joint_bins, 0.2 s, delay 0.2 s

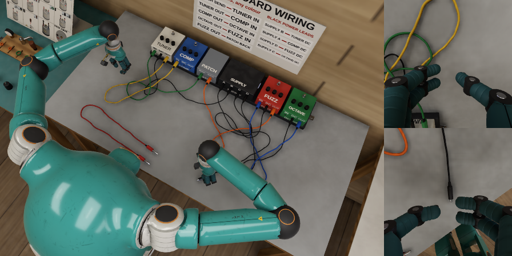R joints 72 80 -65 139 83 -82 -154, 311 -235 899, 0 0 -100, -64 -77 0, 19, tips 0 -19 129, 12 18 130, -12 18 131. L joints 69 60 -44 86 -103 99 123, 531 304 919, 0 1 -100, 6 100 1, 22, tips 0 20 145, 12 -19 147, -12 -19 147. Torso joints 467. Base. Camera -32 -319 2087, 37 17 -91, 49 -87 4

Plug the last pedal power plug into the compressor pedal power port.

119 125 122 126 114 133 125 40 128 128 128 128 128 128 128 128 128 128 128 128 128 128 128 128 44 128 128 128 128 128 128 128 128 128 128 128 128 128
